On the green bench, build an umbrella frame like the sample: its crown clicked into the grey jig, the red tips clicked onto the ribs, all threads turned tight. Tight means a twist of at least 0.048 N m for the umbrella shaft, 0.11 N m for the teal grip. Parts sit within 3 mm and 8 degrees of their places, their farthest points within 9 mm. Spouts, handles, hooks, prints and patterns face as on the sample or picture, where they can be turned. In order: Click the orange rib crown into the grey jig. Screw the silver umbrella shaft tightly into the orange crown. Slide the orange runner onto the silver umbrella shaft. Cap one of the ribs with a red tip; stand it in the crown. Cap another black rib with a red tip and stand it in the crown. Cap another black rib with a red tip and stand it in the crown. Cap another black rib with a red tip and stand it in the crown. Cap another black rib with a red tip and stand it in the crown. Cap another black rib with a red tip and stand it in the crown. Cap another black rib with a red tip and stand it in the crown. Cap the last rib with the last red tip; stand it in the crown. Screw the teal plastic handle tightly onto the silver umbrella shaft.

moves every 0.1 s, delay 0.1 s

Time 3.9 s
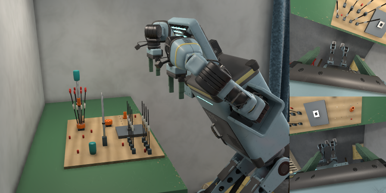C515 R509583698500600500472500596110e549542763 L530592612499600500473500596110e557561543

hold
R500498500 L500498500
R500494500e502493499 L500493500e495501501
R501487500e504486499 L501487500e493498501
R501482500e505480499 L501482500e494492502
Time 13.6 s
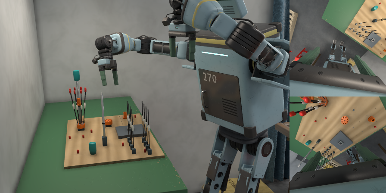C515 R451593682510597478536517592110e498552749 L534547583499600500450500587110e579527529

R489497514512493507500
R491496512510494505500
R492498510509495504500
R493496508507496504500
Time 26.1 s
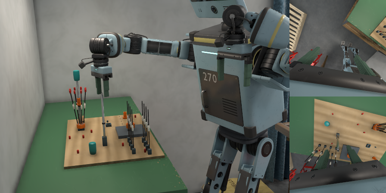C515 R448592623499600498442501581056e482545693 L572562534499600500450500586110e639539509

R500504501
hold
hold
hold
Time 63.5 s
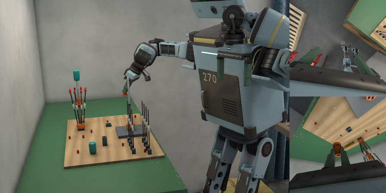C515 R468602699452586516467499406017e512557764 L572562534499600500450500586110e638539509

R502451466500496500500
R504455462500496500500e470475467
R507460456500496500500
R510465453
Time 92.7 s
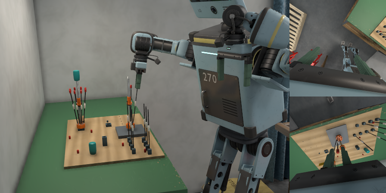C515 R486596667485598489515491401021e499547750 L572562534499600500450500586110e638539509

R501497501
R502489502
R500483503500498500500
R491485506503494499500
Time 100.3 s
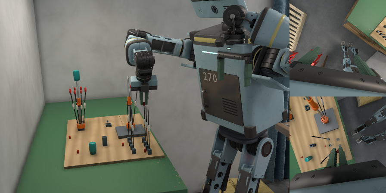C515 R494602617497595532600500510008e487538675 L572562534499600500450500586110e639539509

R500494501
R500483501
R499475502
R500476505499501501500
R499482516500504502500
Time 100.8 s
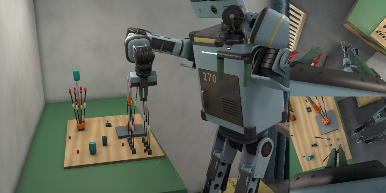C515 R494596617497595531600500510008e487535676 L571562534499600500450500586110e639539509

R497488529501508503500
R495490543501512505500e496488540
R494489553501515508500e498486549
R494491557501517508500e500490554
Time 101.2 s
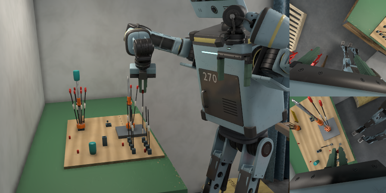C515 R493589629496595532600505499008e486530687 L571562534499600500450500586110e639539509

R494493556501516508500e506486553
R495496549501513506500e509486546
R496499537500510504500
R496506522501506503500
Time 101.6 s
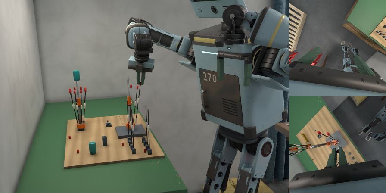C515 R491586654493594534595516474008e488525713 L572562534499600500450500586110e639539509

R496508509
R498507502
hold
hold
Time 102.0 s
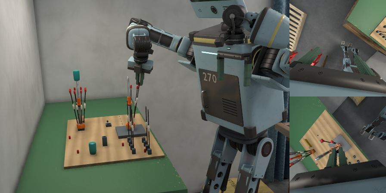C515 R489589658492593535594519471008e488526715 L572562534499600500450500586110e639539509

hold
hold
hold
R500501500499500500500
R500503500
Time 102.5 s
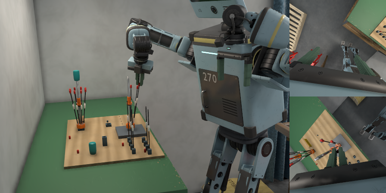C515 R490589658492593535594519471008e488526715 L572562534499600500450500586110e639539509

R499504500499500499500
R499505500
R499506500
R499506500
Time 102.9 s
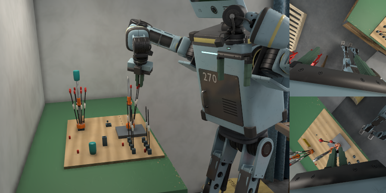C515 R489591658493594534594517471008e488528715 L572562534499600500450500586110e639539509

R499506500
R499506500
R499506500
R499505500
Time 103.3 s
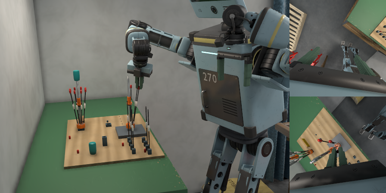C515 R489594658493594534594518471008e487529715 L572562534499600500450500586110e639539509

R499505500
hold
hold
R500500500
hold
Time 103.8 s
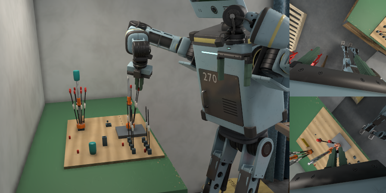C515 R489595658493594534594518471008e487529715 L572562534499600500450500586110e639539509

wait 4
R500500501500500500513
hold
hold
hold
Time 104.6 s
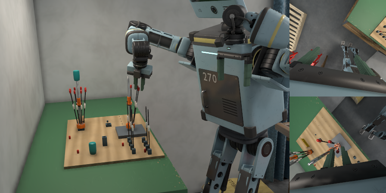C515 R489595659493594534594518471021e487529715 L572562534499600500450500586110e639539509

R500496498
R501488495
R500483499500498500500
R499486509499495499500
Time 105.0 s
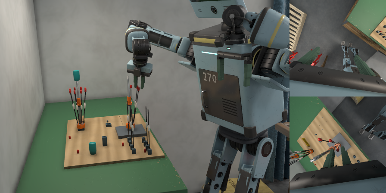C515 R489590658492594533594518472021e488528715 L572562534499600500450500586110e639539509

R494491523499489497500
R487493537498484495500
R479499543498480494500
R471507543498479495500e515522547
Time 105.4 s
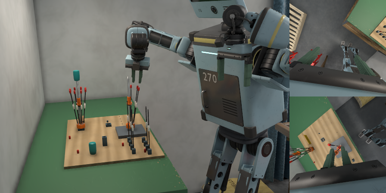C515 R485587669491595529599512489021e490530727 L572562534499600500450500586110e639539509

R464515538499479496500e515521540
R459520532499480496500
R456525527499481496500
R455528525499481496500
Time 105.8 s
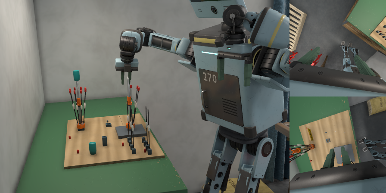C515 R469594685489596524598506519021e496540744 L572562534499600500450500586110e639539509

R454529523499480497500
R454529522498479498500
R455530521498479498500
R454531521499478498500e497505497
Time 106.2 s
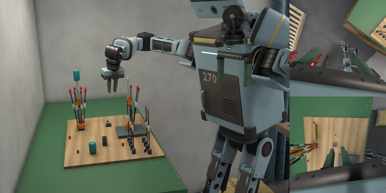C515 R447609697487598518586502551021e498548749 L572562534499600500450500586110e639539509

R454531520499478498500
R454530519499479499500
R454532519499480499500
R454532518499481499500
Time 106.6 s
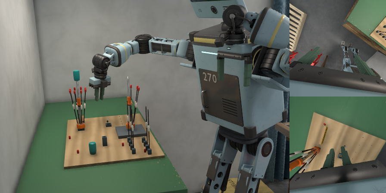C515 R430620705485598513569501572021e496550747 L572562534499600500450500586110e639539509

R455531517499483500500
R456531516499484500500
R461528513499486500500
R468524510499489501500
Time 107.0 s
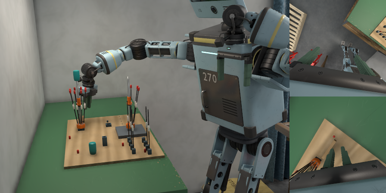C515 R409635715484598508547501588021e488558733 L572562534499600500450500586110e639539509

R478520506500493501500
R488518502500496501500
R495513499
R498507499
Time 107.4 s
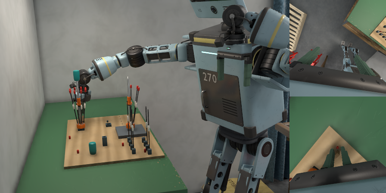C515 R403642717483598507541501591021e485564725 L572562534499600500450500586110e639539509

R499502499
hold
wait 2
R502493498
R504489497
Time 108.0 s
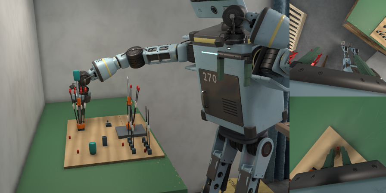C515 R403643717482598506541501591021e485565724 L572562534499600500450500586110e639539509

R502497498
R500508500
R499509500
hold
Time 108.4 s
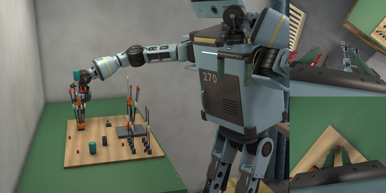C515 R403642716482598507541501591021e485565725 L572562534499600500450500586110e638539509

hold
hold
hold
hold
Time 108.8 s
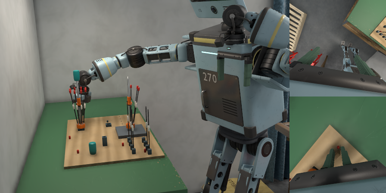C515 R403642716482598506541501591021e485565725 L572562534499600500450500586110e639539509

R499505501500501499500
R499510502
R498513501
R497513501
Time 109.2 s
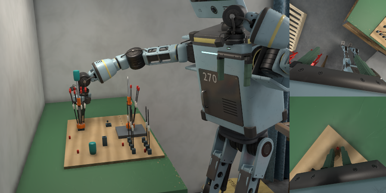C515 R403646717483598507542501591021e485568722 L572562534499600500450500586110e638539509

R498512501
R499509501500500499500
hold
hold
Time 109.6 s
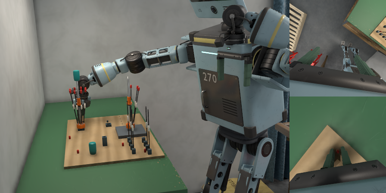C515 R402650717484598507542501591021e484571719 L572562534499600500450500586110e638539509

hold
R500500500
R500500500500500500479
hold
hold
